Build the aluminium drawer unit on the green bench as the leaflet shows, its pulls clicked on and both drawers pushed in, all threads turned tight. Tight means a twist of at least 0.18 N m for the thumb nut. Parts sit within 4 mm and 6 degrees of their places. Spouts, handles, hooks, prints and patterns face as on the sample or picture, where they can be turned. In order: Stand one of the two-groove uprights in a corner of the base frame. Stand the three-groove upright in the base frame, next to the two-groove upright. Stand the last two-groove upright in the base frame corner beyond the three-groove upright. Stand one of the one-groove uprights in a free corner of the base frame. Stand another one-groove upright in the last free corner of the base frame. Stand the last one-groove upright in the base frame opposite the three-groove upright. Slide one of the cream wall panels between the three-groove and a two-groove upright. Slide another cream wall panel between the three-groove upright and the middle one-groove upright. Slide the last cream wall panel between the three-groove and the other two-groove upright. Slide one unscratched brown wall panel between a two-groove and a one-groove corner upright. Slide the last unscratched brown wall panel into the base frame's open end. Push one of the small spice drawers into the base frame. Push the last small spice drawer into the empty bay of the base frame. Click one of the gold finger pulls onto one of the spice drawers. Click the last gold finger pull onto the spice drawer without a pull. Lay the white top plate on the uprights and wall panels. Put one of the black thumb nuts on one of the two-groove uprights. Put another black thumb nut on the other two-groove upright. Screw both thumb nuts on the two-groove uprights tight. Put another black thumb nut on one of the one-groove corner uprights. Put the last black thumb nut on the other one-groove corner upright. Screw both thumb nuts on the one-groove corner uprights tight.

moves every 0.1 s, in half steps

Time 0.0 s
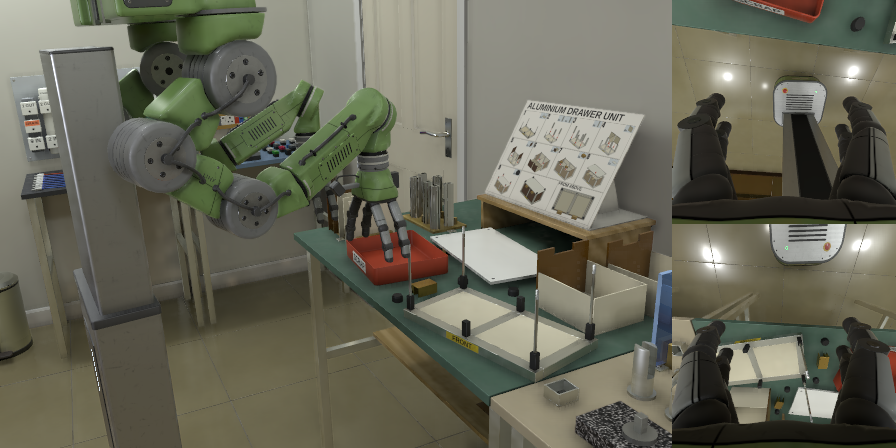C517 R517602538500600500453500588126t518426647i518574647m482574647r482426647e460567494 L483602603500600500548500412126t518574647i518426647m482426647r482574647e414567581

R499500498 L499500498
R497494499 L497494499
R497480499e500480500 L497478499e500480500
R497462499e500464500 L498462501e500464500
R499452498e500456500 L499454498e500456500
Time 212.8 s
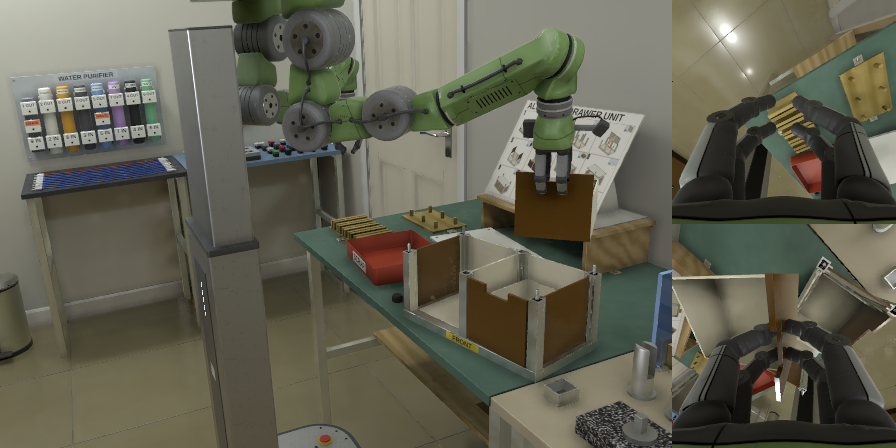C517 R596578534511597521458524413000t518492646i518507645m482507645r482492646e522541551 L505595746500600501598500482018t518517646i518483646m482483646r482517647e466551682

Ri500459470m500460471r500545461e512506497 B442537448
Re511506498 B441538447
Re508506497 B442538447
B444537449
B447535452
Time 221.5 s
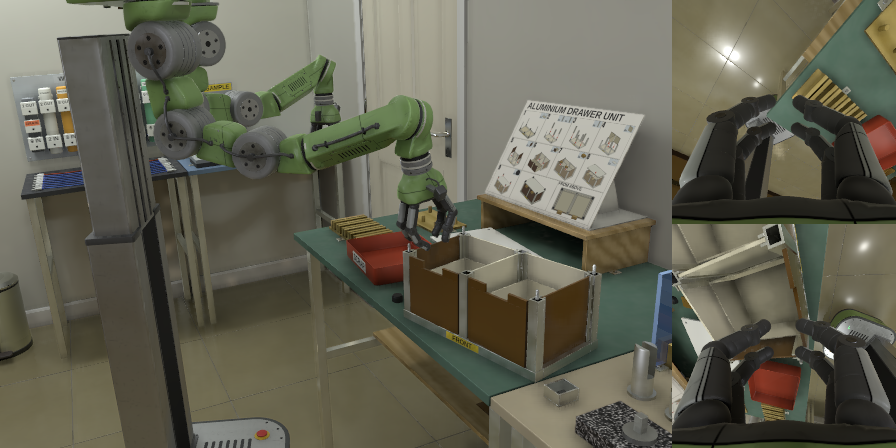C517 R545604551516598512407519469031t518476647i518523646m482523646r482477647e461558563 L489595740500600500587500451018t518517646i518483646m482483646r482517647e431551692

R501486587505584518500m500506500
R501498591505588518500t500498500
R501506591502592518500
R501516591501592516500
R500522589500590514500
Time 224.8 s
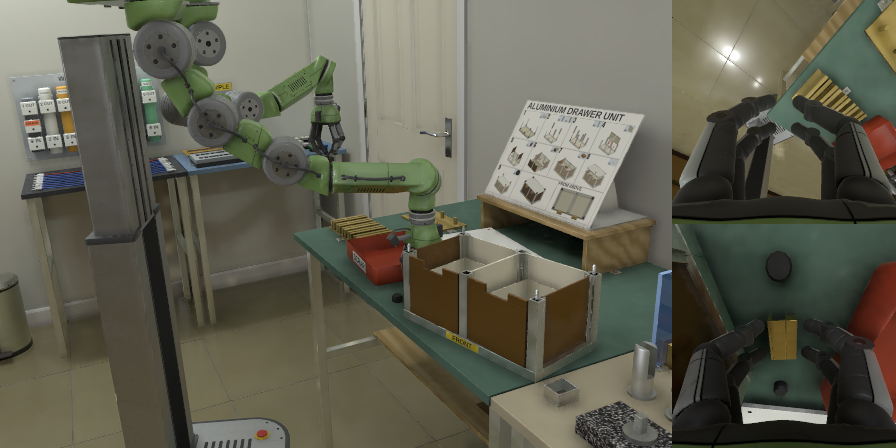C517 R545647591500600500454500589043t518471646i518529646m482529646r482471646e470567582 L489595740500600500587500451018t518517646i518483646m482483646r482517647e431551692

R499504498t500508500i500492500m500492500r500508500
R499502498t500503500i500498500m500498500r500502500
Rt500509497i500486496m500486496r500514496
Rt500502500i500498500m500499500r500502500
Rt500499501
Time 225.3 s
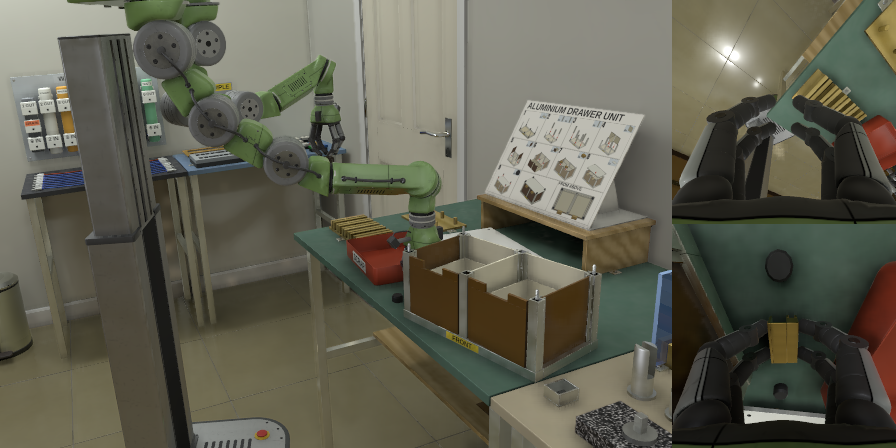C517 R546648591500600500454500589029t518477645i518522645m482522645r482477645e471567582 L489595740500600500587500451018t518517646i518483646m482483646r482517647e431551692

R497496499t500513496i500481494m500481494r500520493
R497486499t500527488i500462481m500462481r500538481
R497472499t500534481i500454470m500454470r500546470
R497450499t500533482i500455471m500455471r500545471
R496430498r500545472
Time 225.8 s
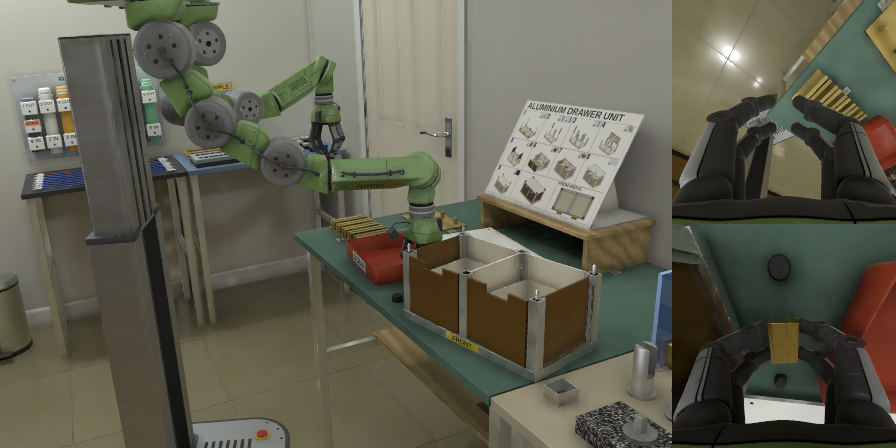C517 R546641591501600500454500589025t518479645i518520645m482521645r482479645e469568582 L489595740500600500587500451018t518517646i518483646m482483646r482517647e431551692

R499410498
R498400497
R499394491499506503500
R498394482499514503500
R496402462501530502500
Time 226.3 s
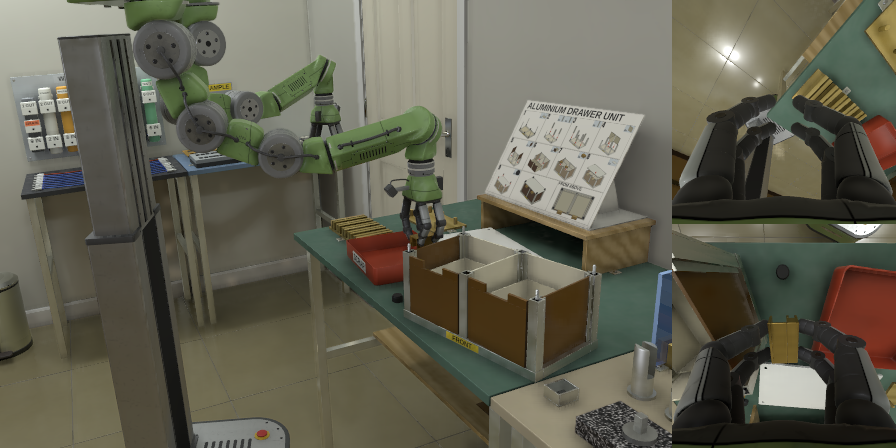C517 R545616589500600500460500592025t518479645i518520645m482521645r482479645e469563581 L489595741500600500587500451018t518517646i518483646m482483646r482517647e431551692

R496416440500546500500
R495434414498566501500
R493450396499582503500
R493468386501590502500
R495482385501592502500
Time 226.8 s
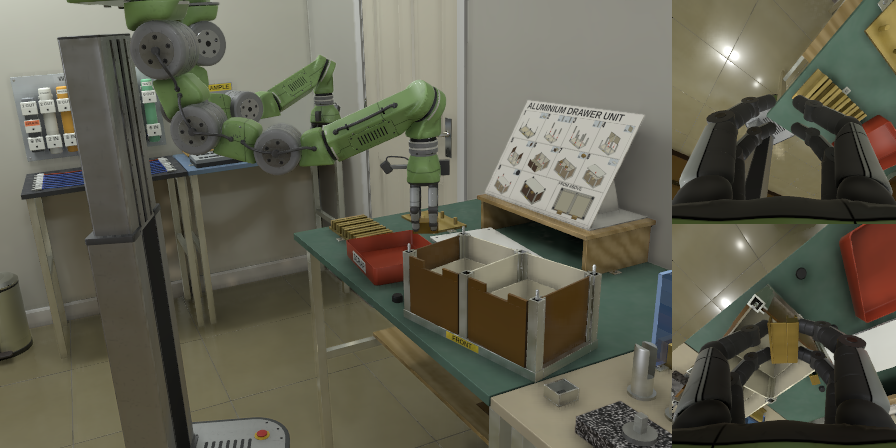C517 R544602565500600501525499597025t518479645i518520645m482521645r482479645e469559572 L489595740500600500587500451018t518517646i518483646m482483646r482517647e431551692

R494500388498590501500
R493514394498586501500
R493526411500572500500
R493530432500556500500
R494526458499534498500
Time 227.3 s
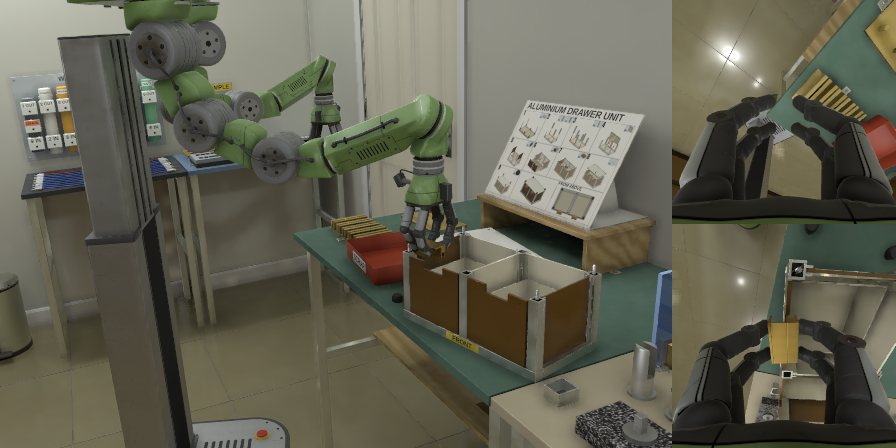C517 R543607542500600501578500563025t518479645i518520645m482521645r482479645e470561562 L489595740500600500587500451018t518517646i518483646m482483646r482517647e431551692

R497520481499518498500
R498510494
hold
hold
hold
hold
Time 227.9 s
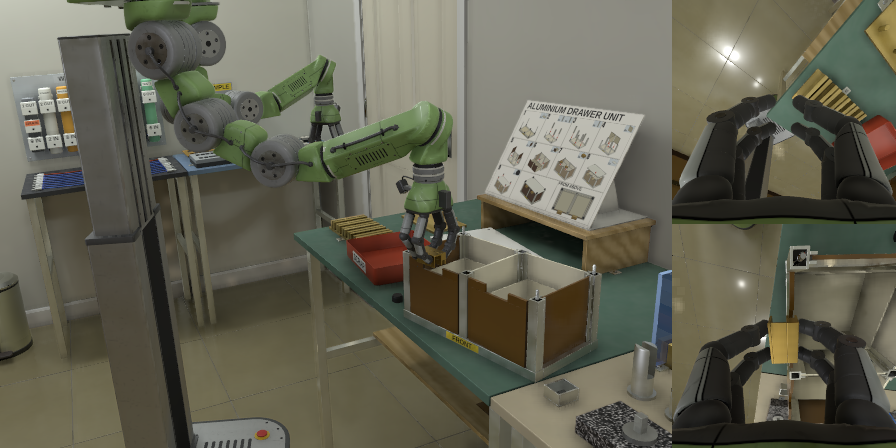C517 R543610541500600500581500559025t518479645i518520645m482521645r482479645e470563561 L489595740500600500587500451018t518517646i518483646m482483646r482517647e431551692

R497504502491500494500
R497508502483500490500
R497514502486500490500
R497514502491500494500
R497514502495500496500
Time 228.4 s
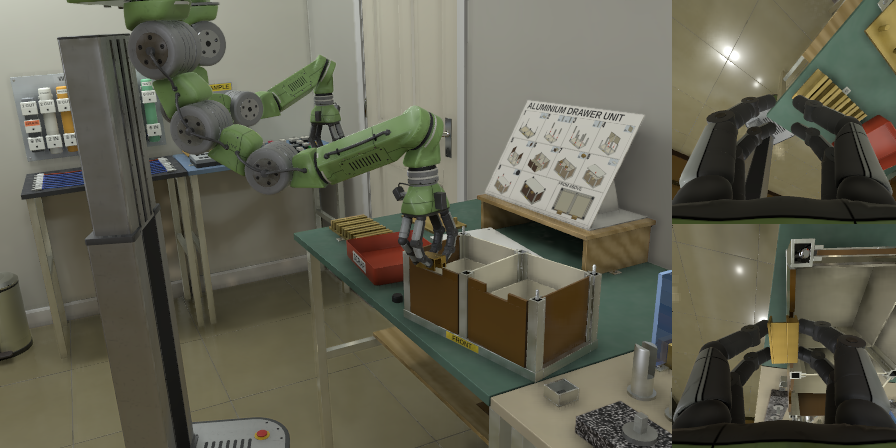C517 R543612541506600492581500559025t518479645i518520645m482521645r482479645e466567564 L489595740500600500587500451018t518517646i518483646m482483646r482517647e431551692

R497510502495500496500
R495508503
R493504504
R495500503503500501500
R497500502504500502500
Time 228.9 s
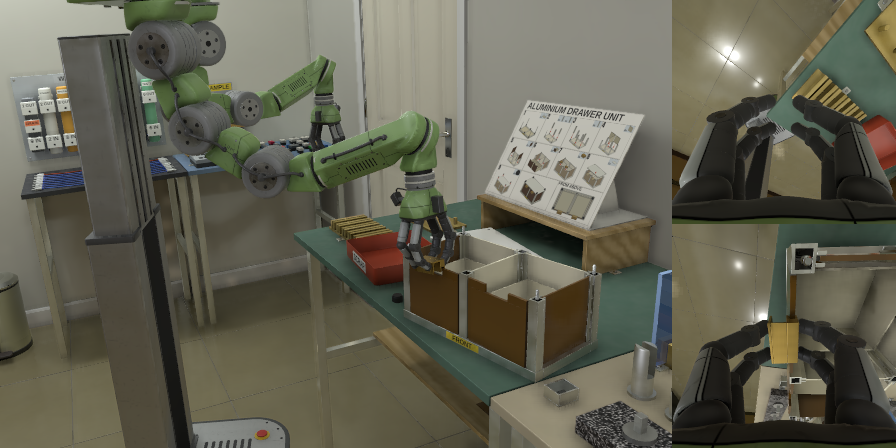C517 R543614542508599490581500559025t518479645i518520645m482521645r482479645e464569565 L489595740500600500587500451018t518517646i518483646m482483646r482517647e431551692

R497504499509500506500
R499506498513500508500
R501508494514500510500t500531484r500544473
R501508494511500509500
R499506496
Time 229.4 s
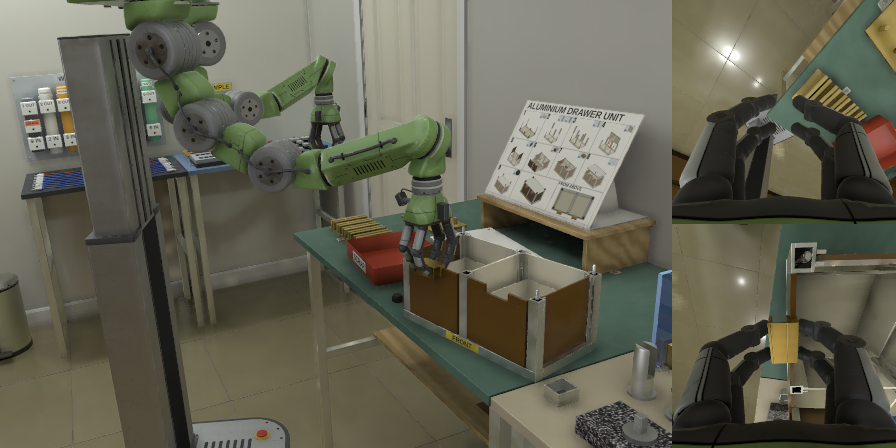C517 R543616542500600499581500559025t518479645i518520645m482521645r482479645e469565561 L489595740500600500587500451018t518517646i518483646m482483646r482517647e431551692

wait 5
R498498501
hold
hold
hold
R497502499
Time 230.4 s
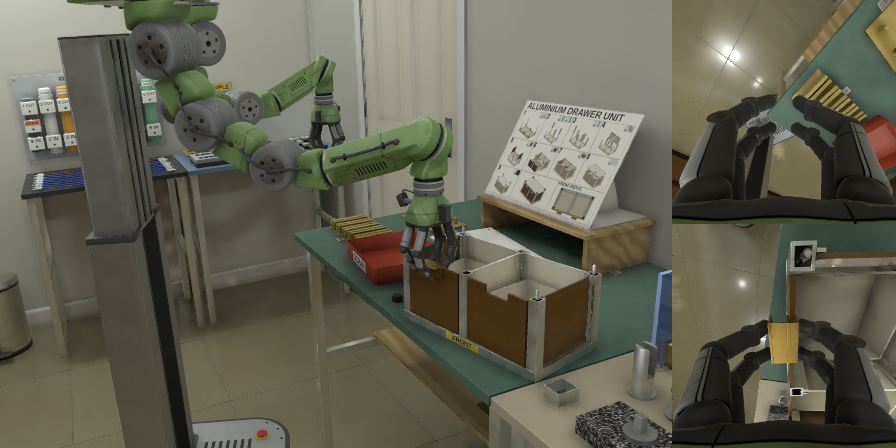C517 R543617542500600500581500559025t518479645i518520645m482521645r482479645e469565561 L489595740500600500587500451018t518517646i518483646m482483646r482517647e431551692

R497504499
R497510499
R498514501
R497518499
R497524499
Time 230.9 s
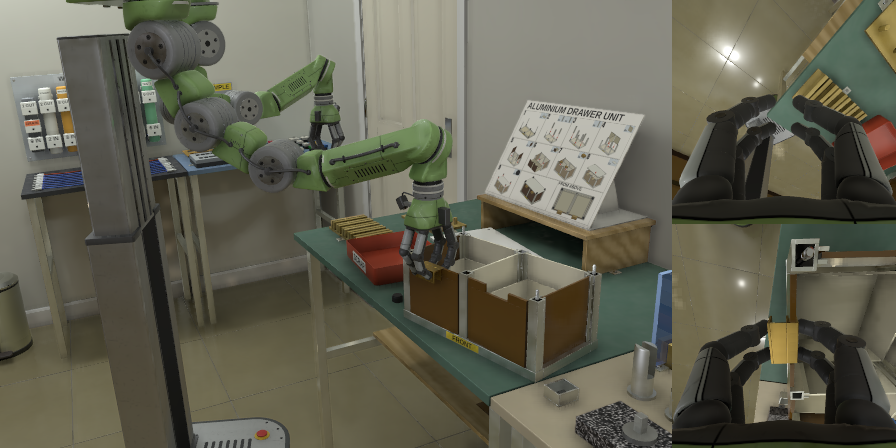C517 R543618542500600500581500559025t518479645i518520645m482520645r482479645e469566561 L488595740500600500587500451018t518517646i518483646m482483646r482517647e431551692

R497526499
R497528499t500532482m500456472r500545472
hold
R497526499
R497516499
R497506499
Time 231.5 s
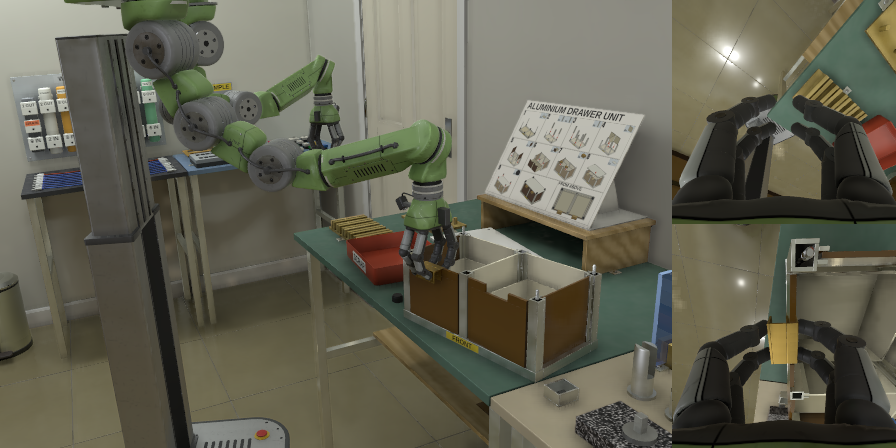C517 R543618542501600499581500559025t518479645i518520645m482520645r482479645e469565561 L488595741500600500587500451018t518517646i518483646m482483646r482517647e431551692

R497496499
R497486499
R497484499
R496486501
hold
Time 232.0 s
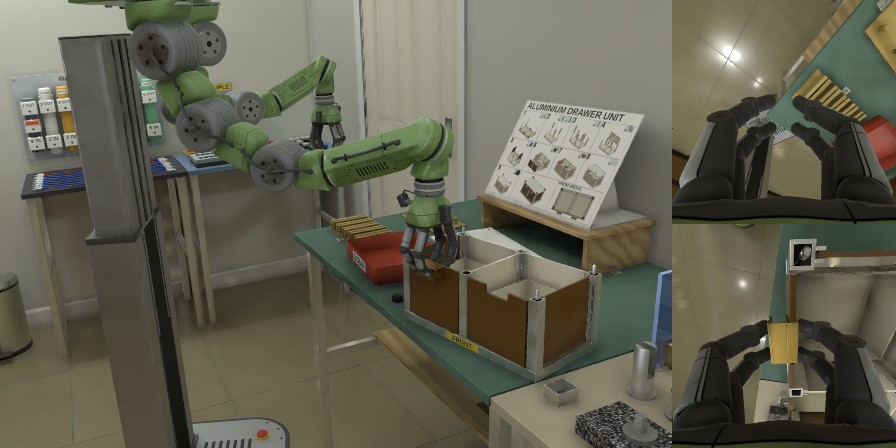C517 R543617542499600500581501559025t518479645i518520645m482520645r482479645e469565561 L489595740500600500587500451018t518517646i518483646m482483646r482517647e431551692

hold
hold
hold
R500500500502500496500t500530485i500458475m500458475r500542475
R499504498501502494500t500527488i500462479m500462479r500539479
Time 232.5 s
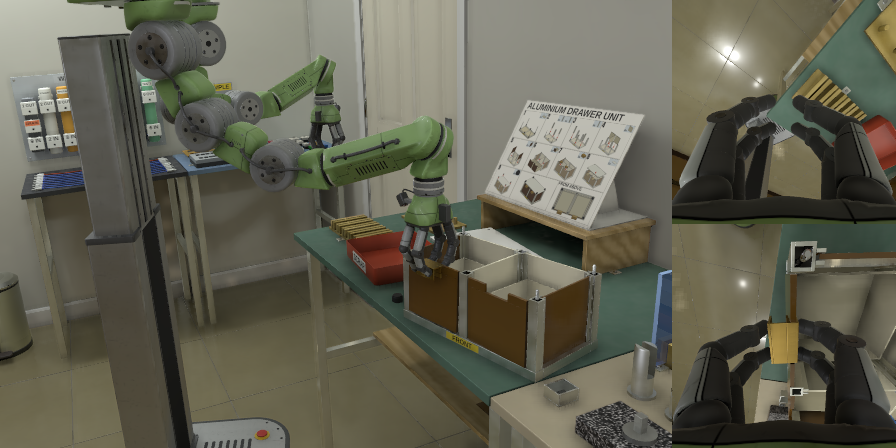C517 R543617542500600500581500559025t518479645i518520645m482520645r482479645e469565561 L489595740500600500587500451018t518517646i518483646m482483646r482517647e431551692

R496508498500502493500t500525489i500465481m500464481r500536481
R497508499500502493500t500518493i500473488m500473488r500527488
Rt500507498i500490497m500490497r500510497
Rt500500499i500500501m500499500r500500501
R498500501t500499500i500501500m500501500r500499500
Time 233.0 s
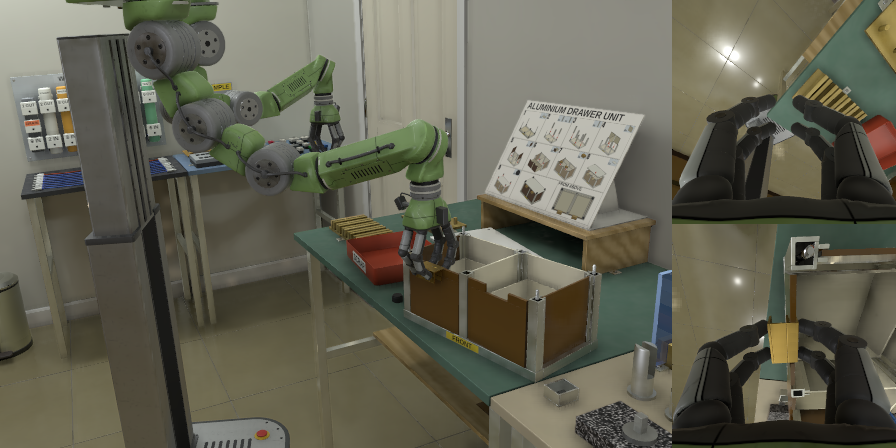C517 R543618541504600500581497558028t518477645i518521646m482522646r482478646e467567561 L488595740500600500587500451018t518517646i518483646m482483646r482517647e431551692

R498498501t500499500i500501500r500499500
R497488502t500499500i500502499m500501499r500499499
R497472507500496500500t500498500i500503500m500503500r500498500
R497454524500488500500t500498500m500503500
R495442547500478500500m500502500r500499500
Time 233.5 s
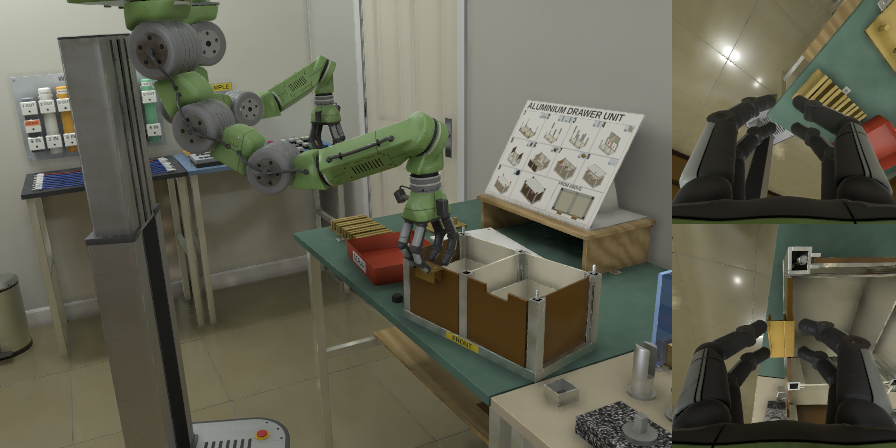C517 R543614542504600500580497560034t518474645i518524645m482524646r482475646e467566562 L489595740500600500587500451018t518517646i518483646m482483646r482517647e431551692

R496444573498466501500t500499500i500503500m500503500r500498500
R496454590499458503500t500499501i500504501r500497501
R497470584499460503500t500498501m500503501
R496482565499468503500t500498501r500498501
R497492538499480503500i500501500
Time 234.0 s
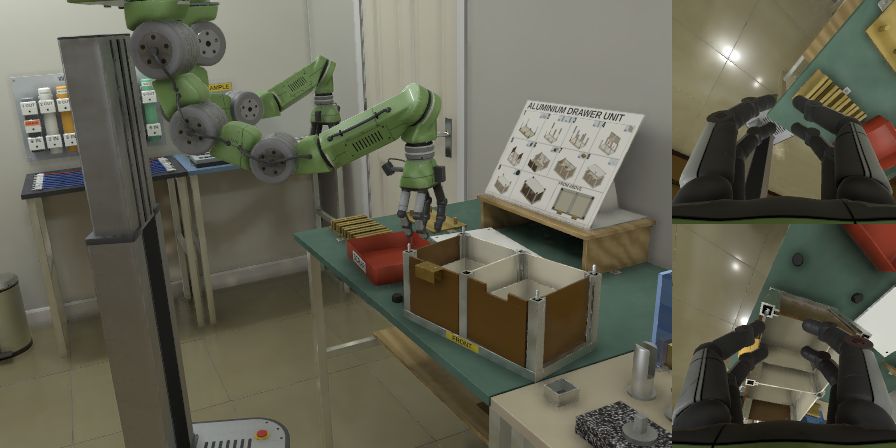C517 R543603563503600499556499583040t518472646i518528647m482529646r482472647e467563570 L489595741500600500587500451018t518517646i518483646m482483646r482517647e431551692

R498496518i500501500m500501500r500499500
R498500504502498499500t500499500
hold
hold
R497498499500500500500
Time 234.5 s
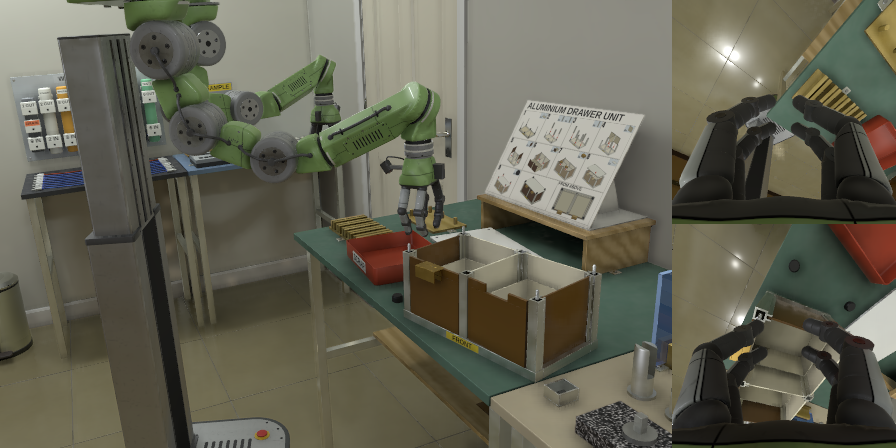C517 R543603565502600500553499585042t518471646i518529647m482529646r482471647e467563571 L489595740500600500587500451018t518517646i518483646m482483646r482517647e431551692

R497498499
B504499500
B511496500
B519492500
B527489500
B535487500
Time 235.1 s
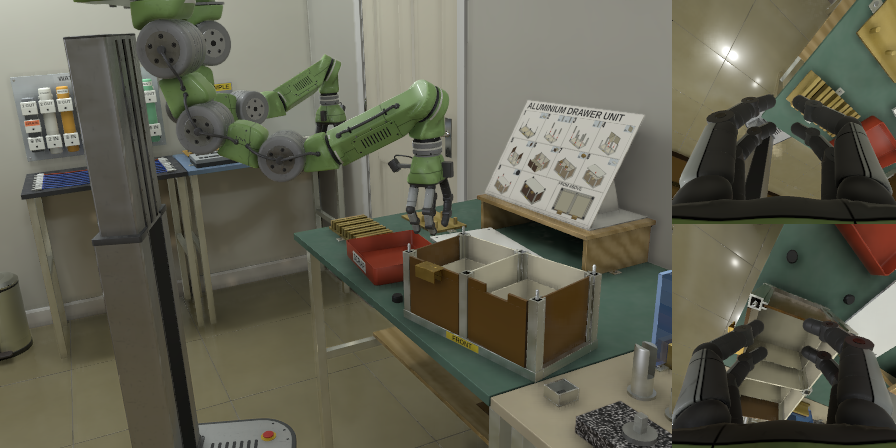C517 R547602564503600500553499585043t518471646i518529647m482529646r482471647e475563569 L493595739500600500587500451018t518517646i518483646m482483646r482517647e438551690

B541484500
B546482500
B550480500
B553480500
B554479500
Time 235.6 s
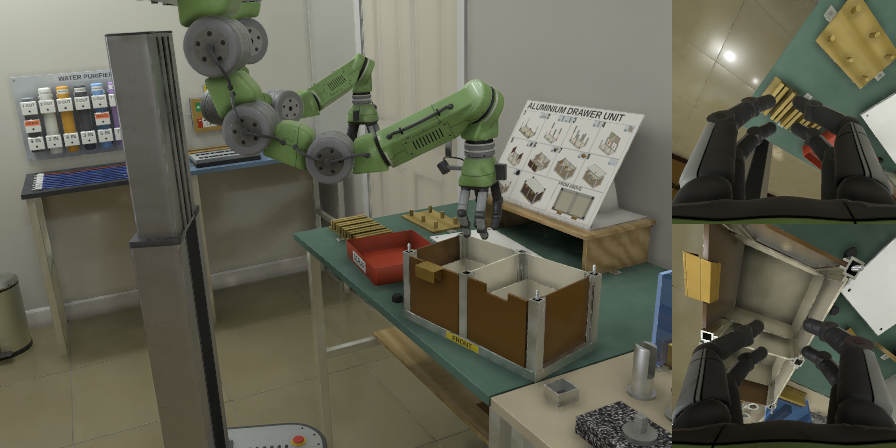C517 R574603555502600500553499585043t518471646i518529647m482529646r482471647e499563561 L520595730500600500587500451018t518517646i518483646m482483646r482517647e463551682

B555479500
B555478500
B553479500
B549481500
B545483500
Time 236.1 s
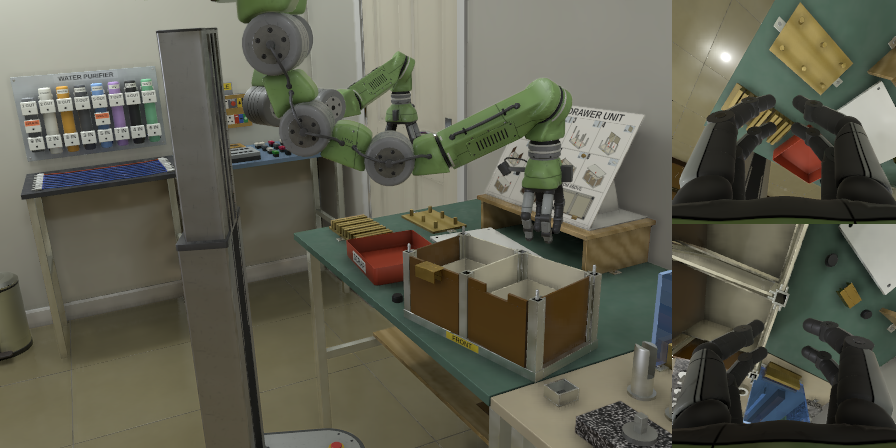C517 R603603546502600500553499585043t518471646i518529647m482529646r482471647e527563552 L549595721500600500587500451018t518517646i518483646m482483646r482517647e491551672

B540485500
B533487500
B526490500
B519492500
B511496500
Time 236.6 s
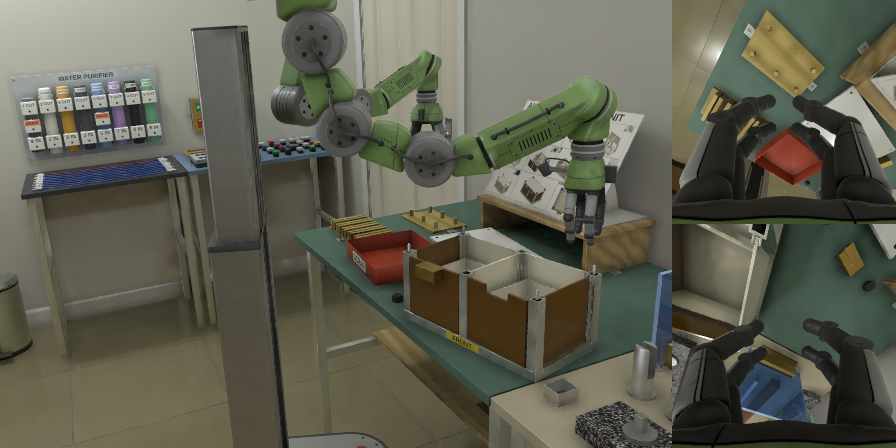C517 R619603540502600500553499585043t518471646i518529647m482529646r482471647e543563547 L565595715500600500587500451018t518517646i518483646m482483646r482517647e507551667

hold
hold
hold
hold
hold
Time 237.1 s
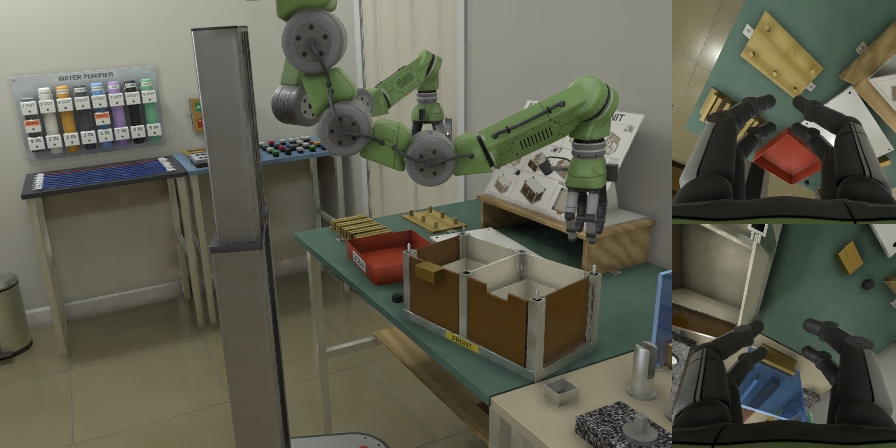C517 R619602541503600500553499585043t518471646i518529647m482529646r482471647e544563546 L565595716500600500587500451018t518517646i518483646m482483646r482517647e508551667

hold
hold
hold
hold
hold
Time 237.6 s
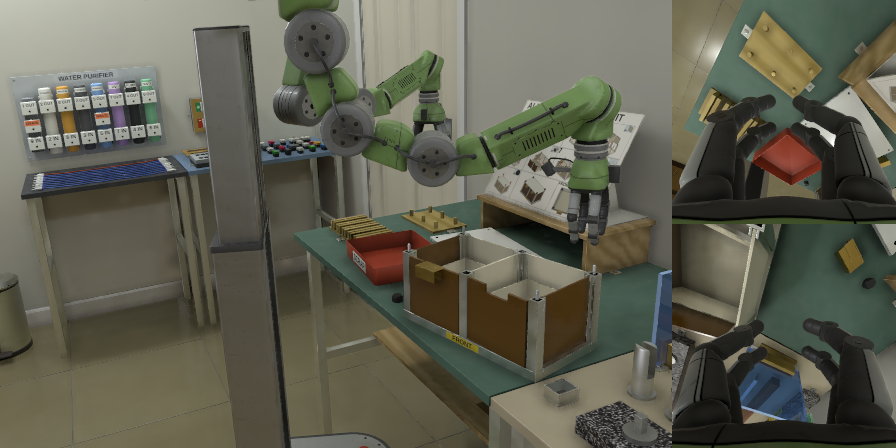C517 R620603540502600500553499585043t518471646i518529647m482529646r482471647e545563546 L566595715500600500587500451018t518517646i518483646m482483646r482517647e508551667

R497506509500494500500
R500520524500488500500
R500540546500478500500
R499556566498468501500
R498570586498460501500
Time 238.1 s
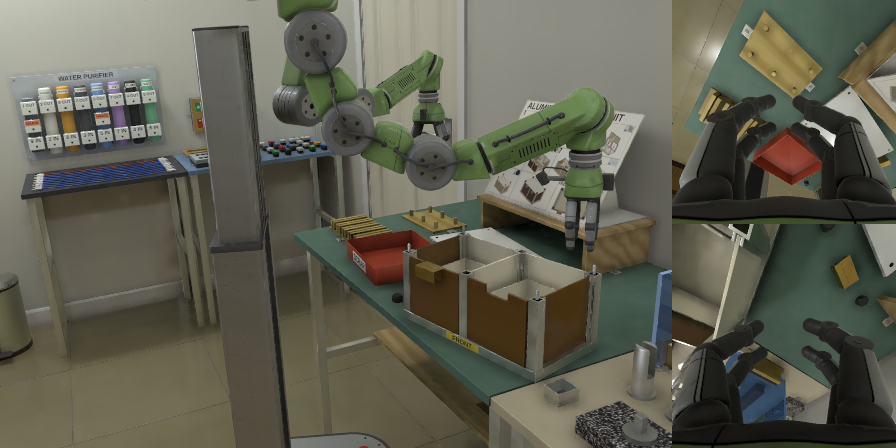C517 R620610549502600500540500592043t518471646i518529647m482529646r482471647e544566550 L566595715500600500587500451018t518517646i518483646m482483646r482517647e509551667

R497578599501454502500
R496584604501452502500
R496584602500452500500
R498580593502454499500
R498572583502460499500
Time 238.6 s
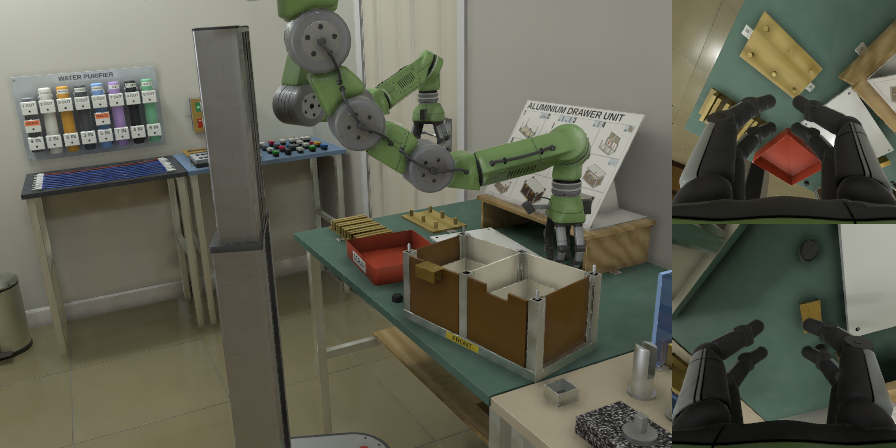C517 R620630572500600499504501600043t518471646i518529647m482529646r482471647e544569560 L566595716500600500587500451018t518517646i518483646m482483646r482517647e508551667

R496556563502470499500
R497538543502480499500
R497518521502488499500
hold
hold
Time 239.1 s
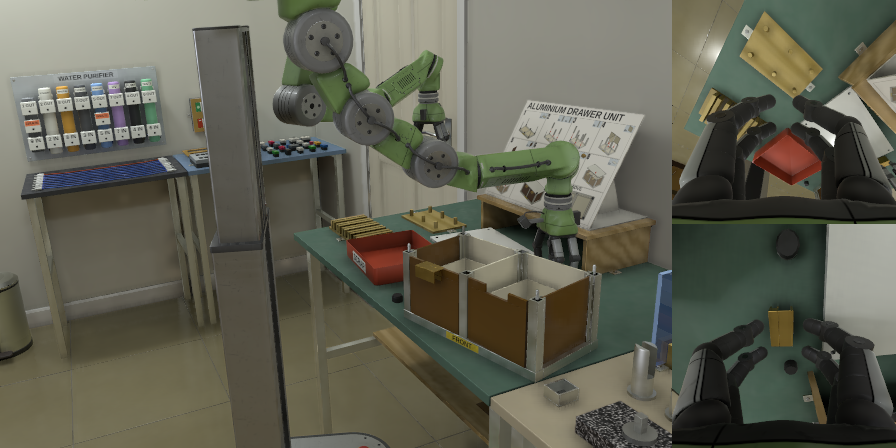C517 R620641585500600500483500598043t518471646i518529647m482529646r482471647e546569565 L566595716500600500587500451018t518517646i518483646m482483646r482517647e508551667

hold
hold
hold
R499500496
hold
hold
